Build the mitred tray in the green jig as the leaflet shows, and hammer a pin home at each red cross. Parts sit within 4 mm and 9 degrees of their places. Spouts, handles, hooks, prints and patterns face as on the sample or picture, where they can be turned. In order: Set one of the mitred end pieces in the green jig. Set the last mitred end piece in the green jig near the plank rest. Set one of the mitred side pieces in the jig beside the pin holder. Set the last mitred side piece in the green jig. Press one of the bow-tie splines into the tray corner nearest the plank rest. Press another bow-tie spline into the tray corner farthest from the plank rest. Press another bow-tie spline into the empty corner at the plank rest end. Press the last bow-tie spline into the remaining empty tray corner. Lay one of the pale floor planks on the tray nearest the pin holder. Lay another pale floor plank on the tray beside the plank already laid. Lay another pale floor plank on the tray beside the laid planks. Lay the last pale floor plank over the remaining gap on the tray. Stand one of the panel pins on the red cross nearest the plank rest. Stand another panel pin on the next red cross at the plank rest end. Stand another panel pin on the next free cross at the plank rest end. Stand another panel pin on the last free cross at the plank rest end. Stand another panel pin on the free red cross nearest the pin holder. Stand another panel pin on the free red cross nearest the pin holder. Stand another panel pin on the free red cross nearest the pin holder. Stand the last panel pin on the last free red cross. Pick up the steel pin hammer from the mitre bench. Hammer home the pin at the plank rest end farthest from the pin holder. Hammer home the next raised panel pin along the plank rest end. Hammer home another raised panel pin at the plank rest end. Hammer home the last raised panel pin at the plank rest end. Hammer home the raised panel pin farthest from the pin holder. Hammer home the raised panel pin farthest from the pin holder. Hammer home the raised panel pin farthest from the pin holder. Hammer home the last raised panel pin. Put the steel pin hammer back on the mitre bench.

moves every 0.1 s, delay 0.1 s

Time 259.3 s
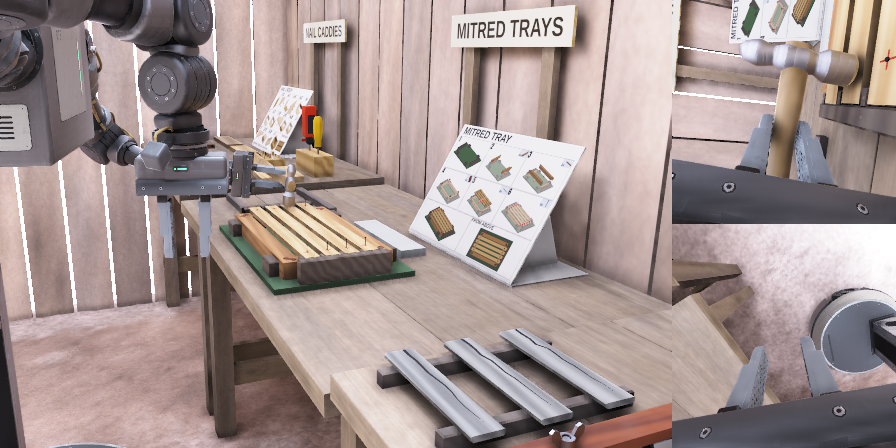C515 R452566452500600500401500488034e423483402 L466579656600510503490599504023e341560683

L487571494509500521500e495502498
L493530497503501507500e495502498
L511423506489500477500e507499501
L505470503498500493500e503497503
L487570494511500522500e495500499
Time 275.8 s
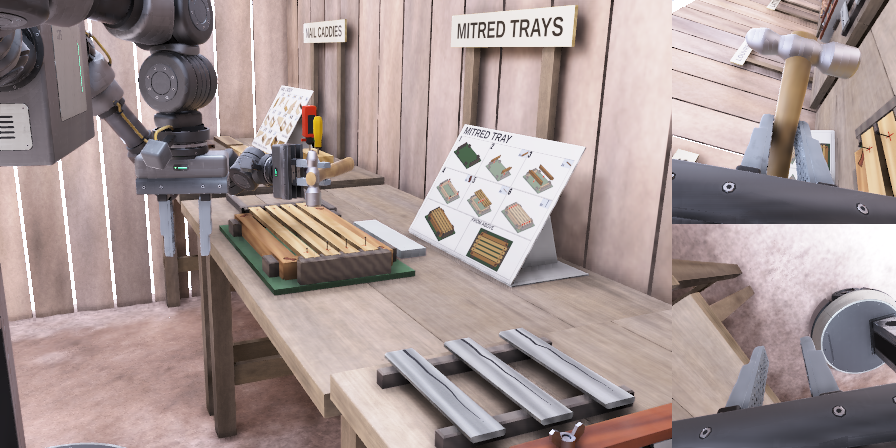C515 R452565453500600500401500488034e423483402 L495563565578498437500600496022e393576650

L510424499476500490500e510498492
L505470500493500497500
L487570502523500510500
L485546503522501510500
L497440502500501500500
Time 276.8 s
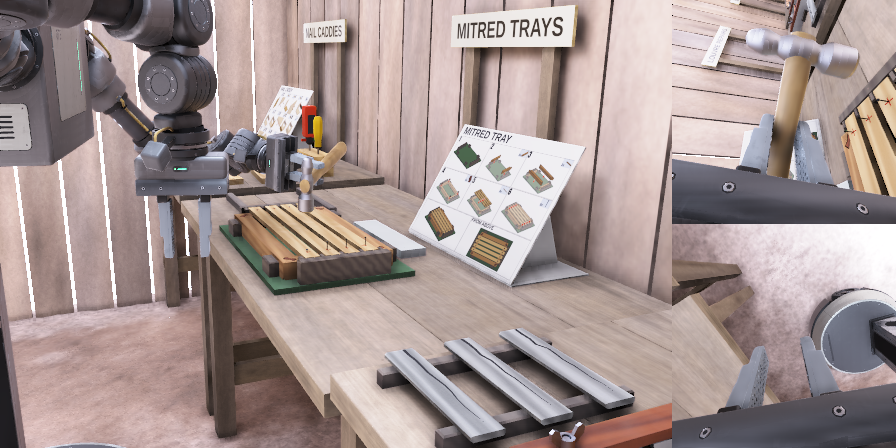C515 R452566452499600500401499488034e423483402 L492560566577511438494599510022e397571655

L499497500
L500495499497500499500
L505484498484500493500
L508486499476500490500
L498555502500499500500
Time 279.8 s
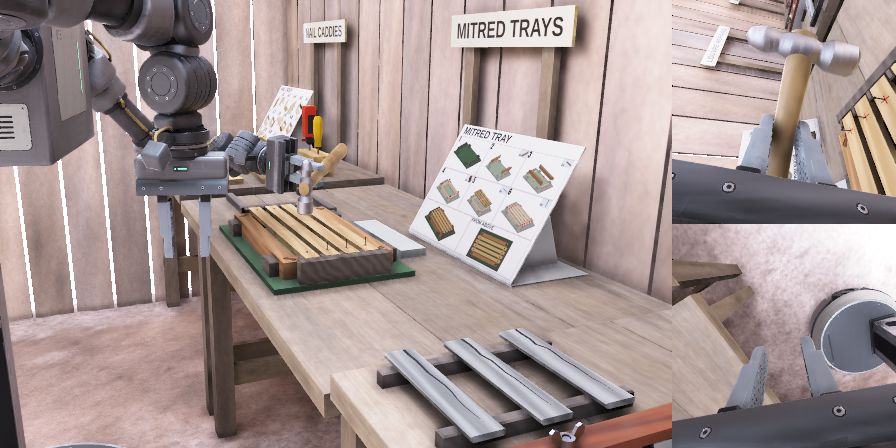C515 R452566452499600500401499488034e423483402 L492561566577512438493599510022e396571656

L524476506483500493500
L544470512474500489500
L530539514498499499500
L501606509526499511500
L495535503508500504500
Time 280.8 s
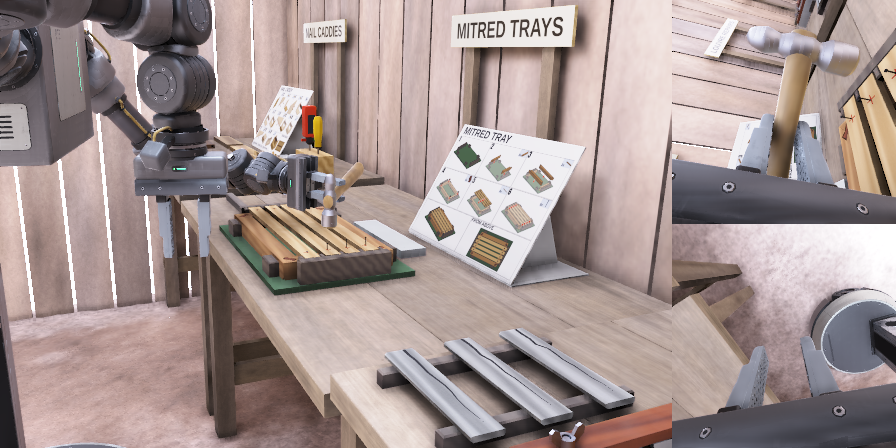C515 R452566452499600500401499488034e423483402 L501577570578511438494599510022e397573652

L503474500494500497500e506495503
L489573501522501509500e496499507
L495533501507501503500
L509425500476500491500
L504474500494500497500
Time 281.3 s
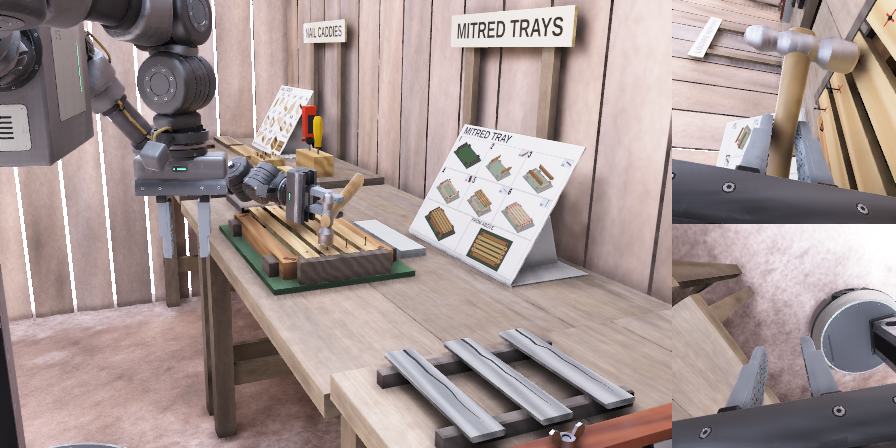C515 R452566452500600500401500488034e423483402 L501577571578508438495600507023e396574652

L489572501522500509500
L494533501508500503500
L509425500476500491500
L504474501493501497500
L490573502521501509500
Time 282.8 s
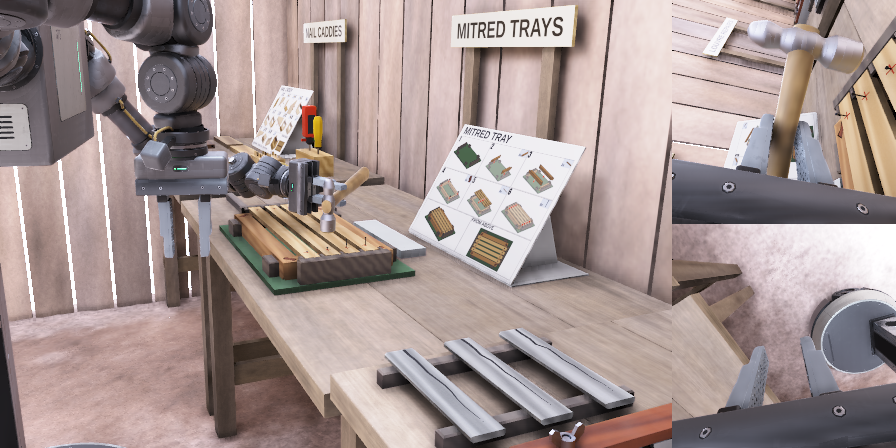C515 R452566452499600500401499488034e423483402 L502579571578511438494599510023e397573651

L503475500495500497500
L490572502522501509500
L494532502507500503500
L509423500475500491500
L503474500495500497500e505495503
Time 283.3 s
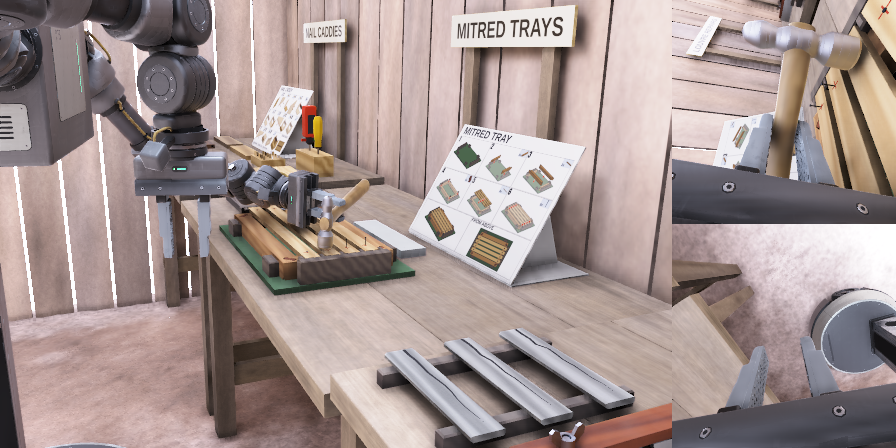C515 R452566452499600500401499488034e423483402 L502579571578508438495600506023e396574651

L490572502522500509500
L495532502507500503500
L509425500476501491500
L503474501495501497500
L490570502521500509500
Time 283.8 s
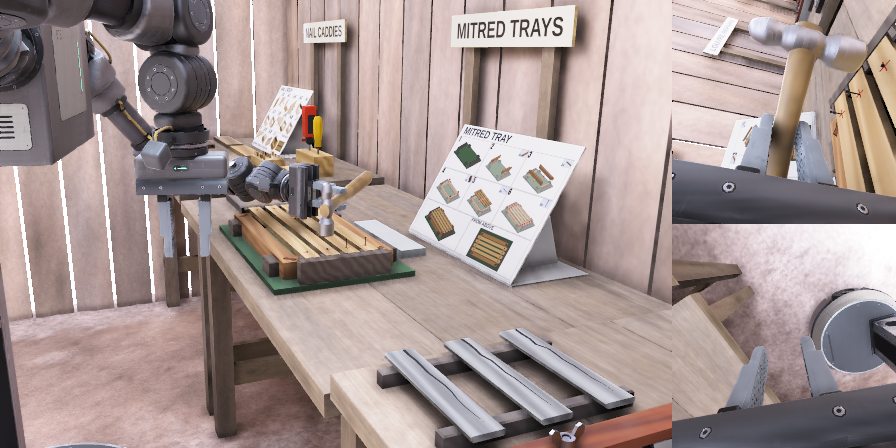C515 R452566453499600500401499488034e423483402 L504567571578498437500600496023e398573650

L494532501507500503500
L509423499476500490500
L503470500494500497500
L489570502523500510500
L486545503522501509500
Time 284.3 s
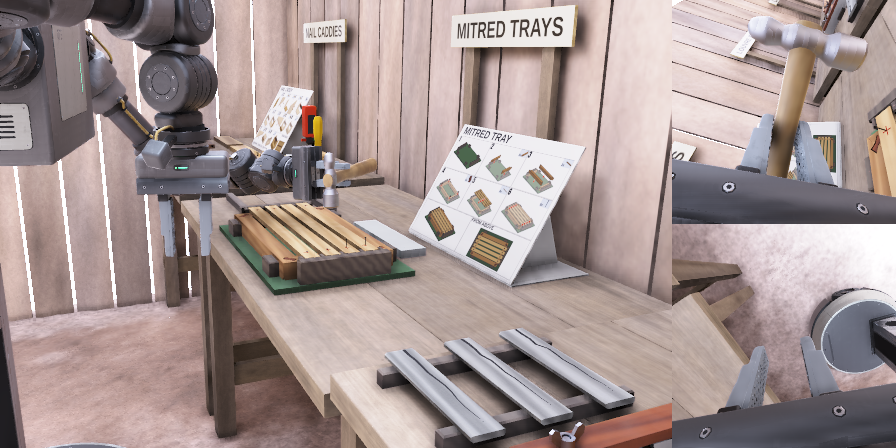C515 R452565453499600500401499488034e424483402 L505564571578496438500600495023e398573650

L496441502500500501500
L499427500497500499500
L499459498495500498500
hold
hold
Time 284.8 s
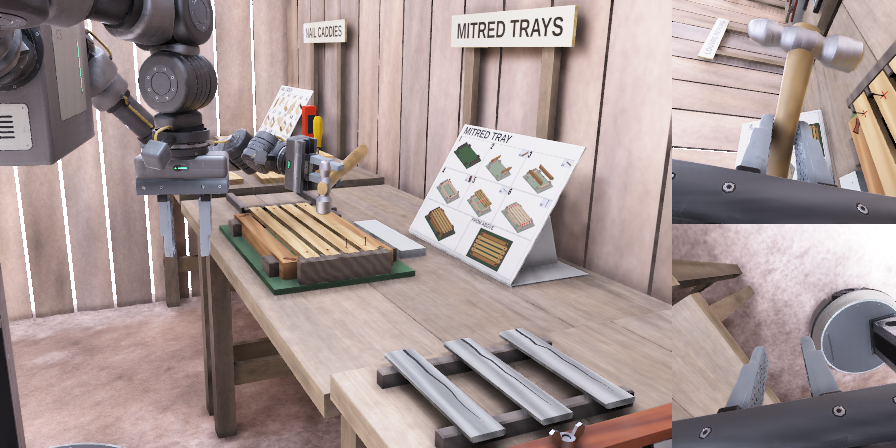C515 R452566453499600500401499488034e424483402 L501562571578511438494599510023e401568655

hold
hold
L509483497484500494500
L515483496475500491500
L504552500499500500500
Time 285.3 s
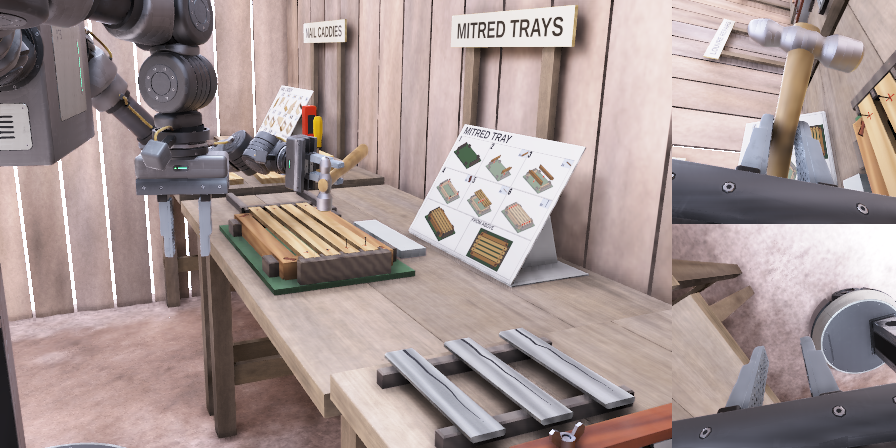C515 R452565453499600500401499488034e423483402 L502559571578504437497600502023e400570654

L488612505527500510500
L494537503509500504500e496500507
L509421498476500492500
L503470499494500497500
L488567502523501508500
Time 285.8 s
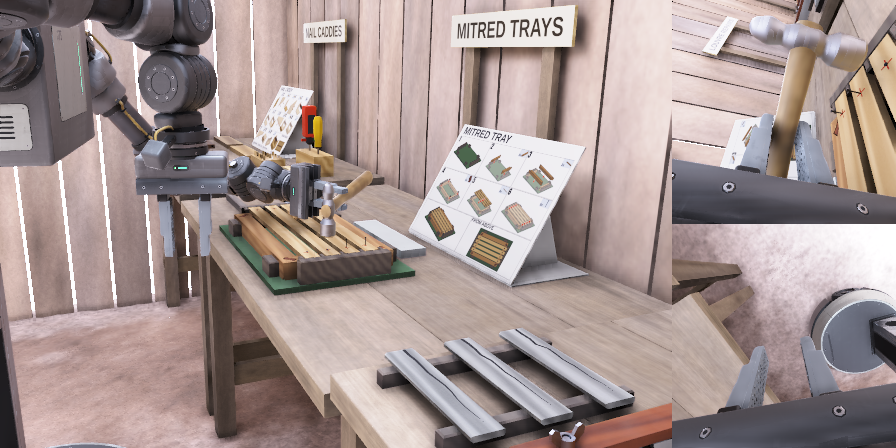C515 R452565453499600500401499488034e423483402 L505567571578498438499600496023e398573650

L486546504523501509500
L499440503500500501500
L502425502496500498500
L500461498
L498495499
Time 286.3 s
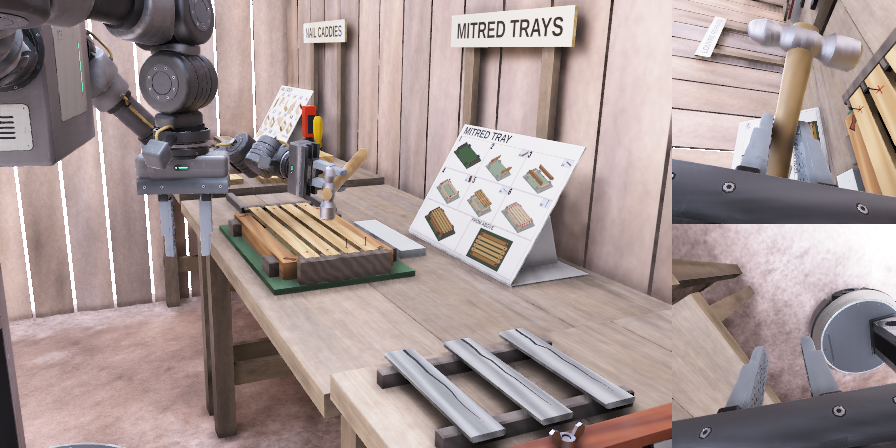C515 R452565453499600500401499488034e424483402 L503562572578512438493599510023e402567656

hold
hold
hold
L522475505484500494500
L540469511475500490500
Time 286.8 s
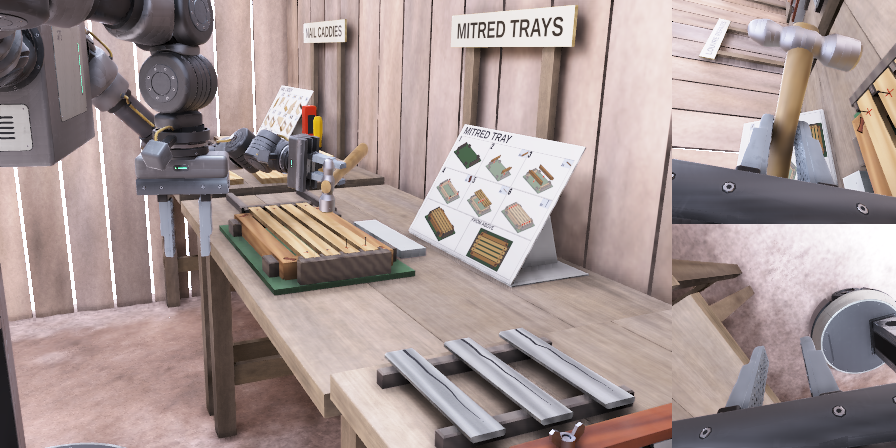C515 R452566453499600500401499488034e423483402 L502561572577511438494599510023e402567656

L529538513498499499500
L501607509526499510500
L496535503508499503500
L507423499476500491500
L502474499495501497500
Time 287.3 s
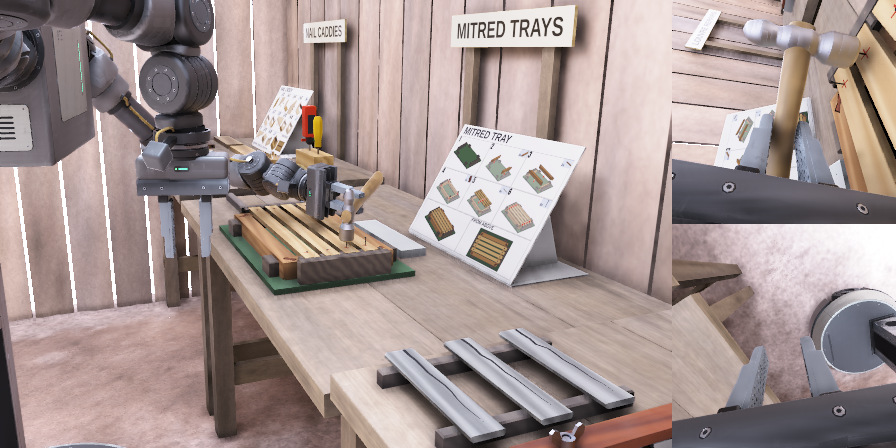C515 R452566453499600500401499488034e423483402 L512576576578509438495600507023e403570651

L491573502522500509500
L495534501507500504500
L508424500475500491500
L502475500494500497500
L490572502522500508500e497497506
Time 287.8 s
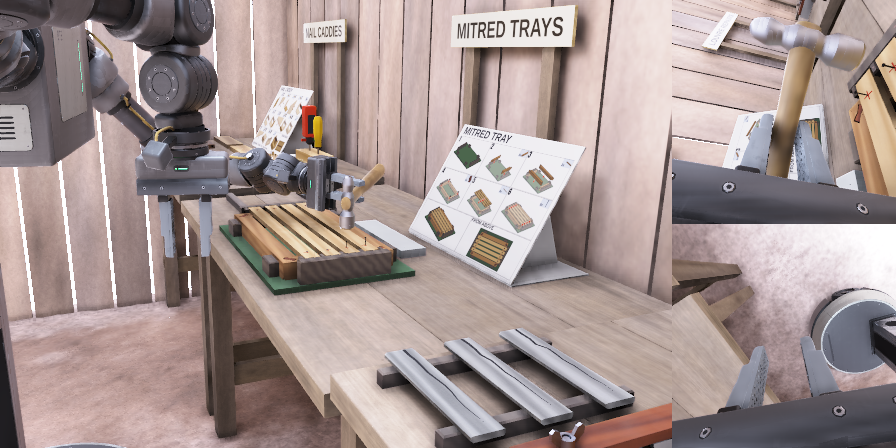C515 R452566453499600500401499488034e423483402 L513564576578498438499600496023e404570650

L495533501508501503500e497499505
L509424501476500491500e506499495
L503476500494500498500
L490572501522500509500
L494533501508501503500
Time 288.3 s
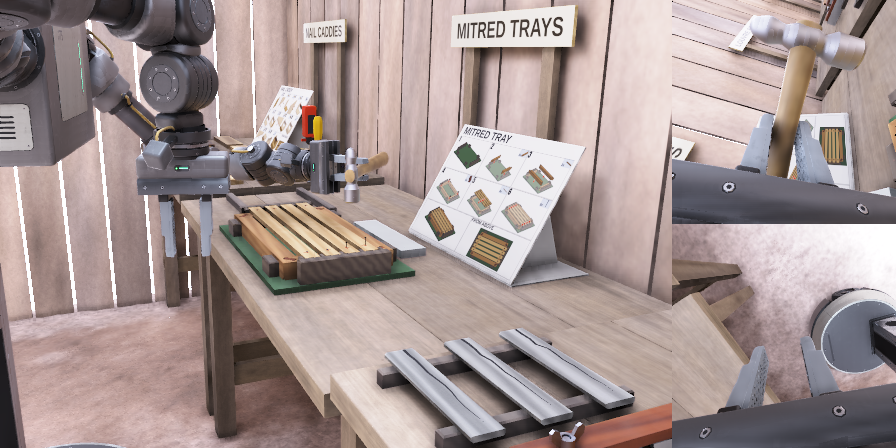C515 R452565453499600500401499488034e424483402 L514562576578498438500600496023e405568651

L508425500476500491500
L503475501494500498500
L490572502522500509500
L495532501507500503500
L508425500476500491500
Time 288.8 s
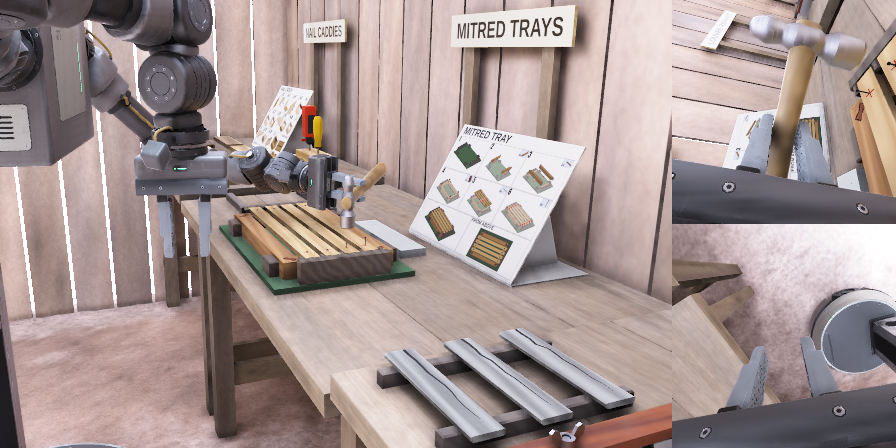C515 R452566452499600500401500488034e423483402 L512578576578512438494599511023e403569651

L503475500495501497500
L490571502522501508500
L494533501507500503500
L509425500476500492500
L503474500494500498500
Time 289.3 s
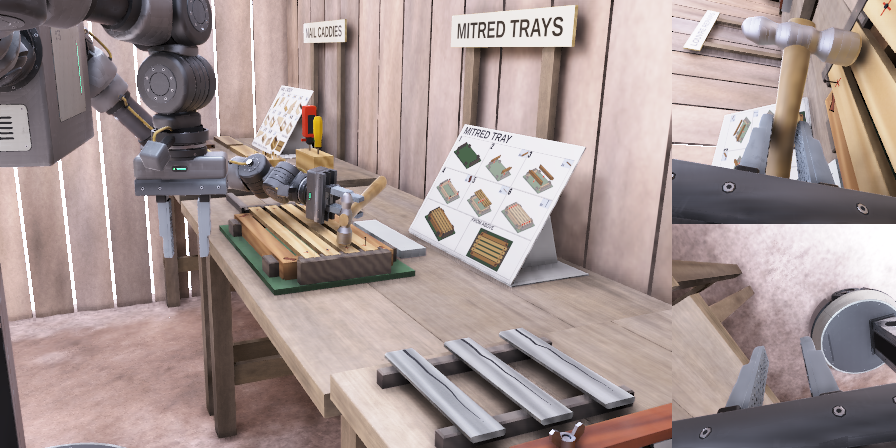C515 R452566452499600500401499488034e423483402 L512578576578509438495600508023e403570650

L490572502522500509500
L494532501507500503500
L509425500476500491500
L503475500495500497500
L490570502522501508500
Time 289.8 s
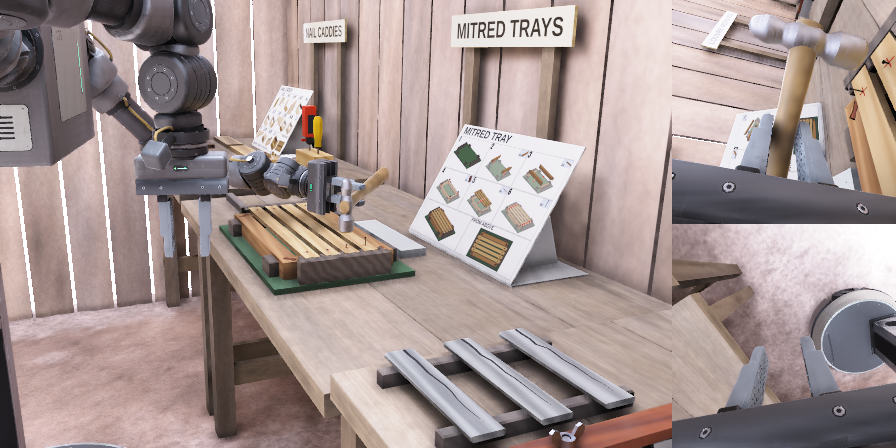C515 R452566453499600500401499488034e423483402 L514566576578498438499600496023e404570650

L494532501508501504500e496499505
L509424500476500492500e505498495
L504472501494500497500e504496502
L489571502523500509500e497498507
L487545503522500509500
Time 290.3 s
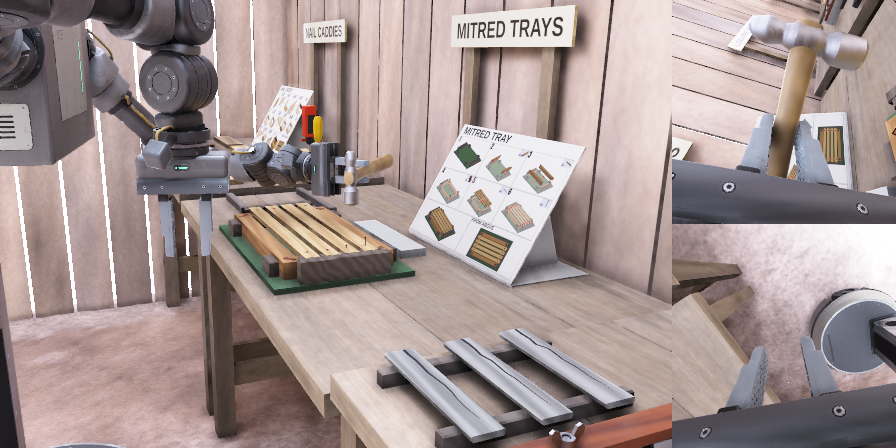C515 R452565453499600500401499488034e424483402 L514564576578498437500600496023e405569650

L497441501500500500500
L500428500496501498500
L500460499
hold
hold
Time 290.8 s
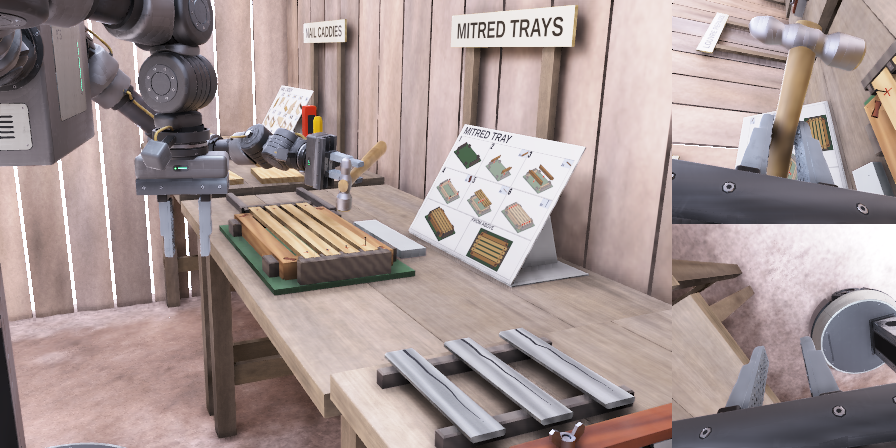C515 R452566453499600500401499488034e424483402 L511561576577512438493599511023e407563656

hold
L499497500
hold
hold
hold
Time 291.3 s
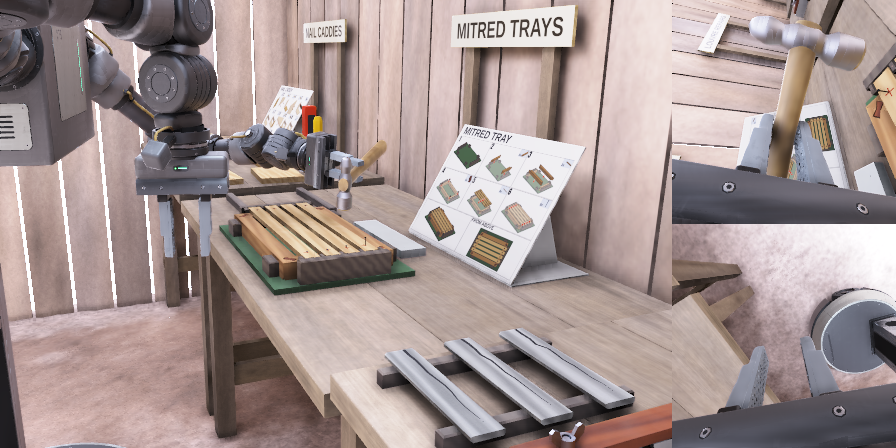C515 R452566453499600500401499488034e423483402 L511561576577512438494599511023e407563656

L499498499
hold
hold
hold
L508483497483500494500
L513482495473500491500
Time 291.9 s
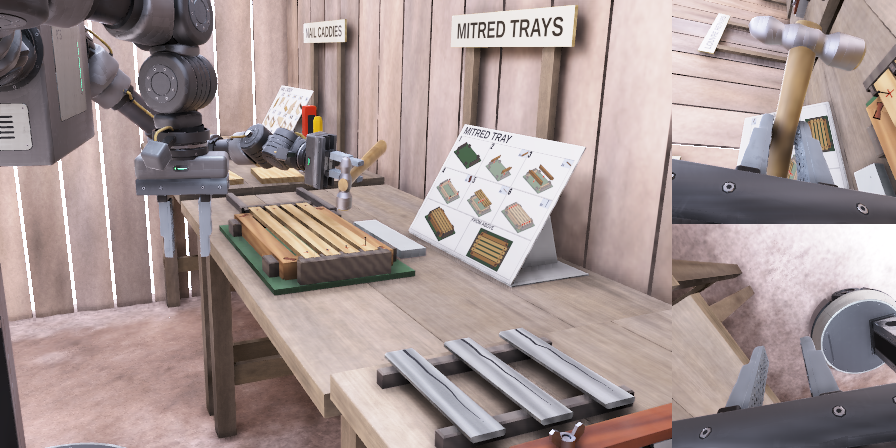C515 R452566453499600500401499488034e423483402 L511561576577512438494599511023e407563656

L502551499498499500500
L487610504526499509500
L494534503508500503500
L509423499476500492500
L503474499495500497500
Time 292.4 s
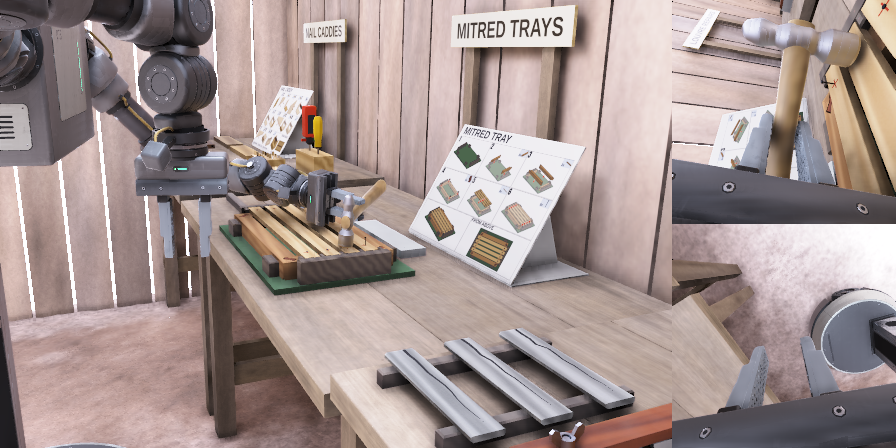C515 R452566453499600500401499488034e423483402 L512579575578508438495600506023e403570649

L488571502522500508500
L493534502508500503500
L510424500475500492500
L503474500494501497500
L488571502523501508500
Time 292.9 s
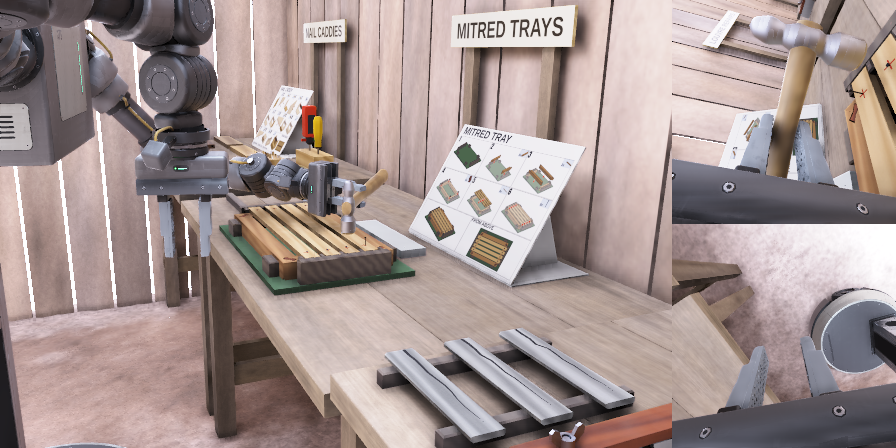C515 R452566453499600500401499488034e423483402 L514567575578497438499600494023e404570648

L493534501508500503500
L510423499475500492500
L504473500494500498500
L488571503522500508500
L493534501508500503500
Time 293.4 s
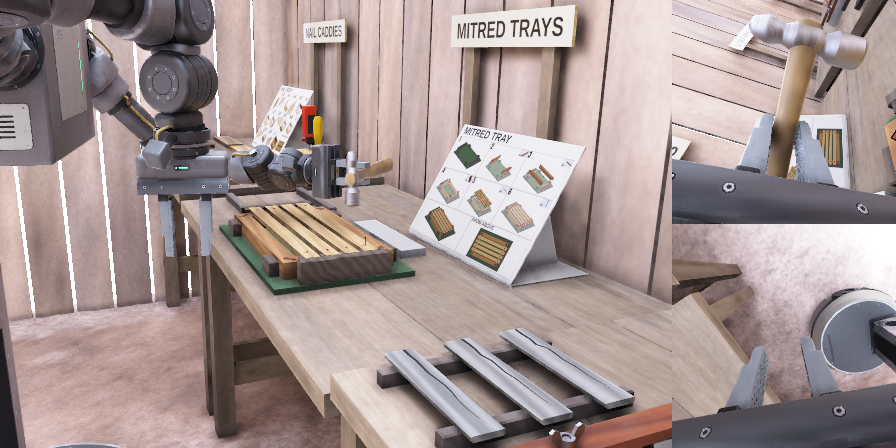C515 R452565453499600500401499488034e424483402 L515564575578497438500600494023e405569648

L510424499475500491500e507498494
L504473500494501497500e505495503
L488571503523501508500e496499508
L493532502508500503500e495503504
L510423499475500492500
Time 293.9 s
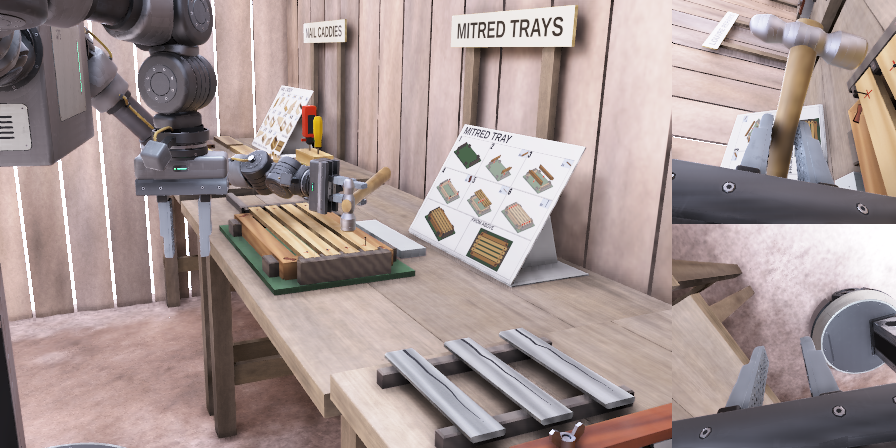C515 R452566452499600500401499488034e423483402 L512579575578510438495599509023e403570650

L504471500493500497500
L487567502523500508500
L486547504523500509500
L499440502500501501500
L503427500496501498500
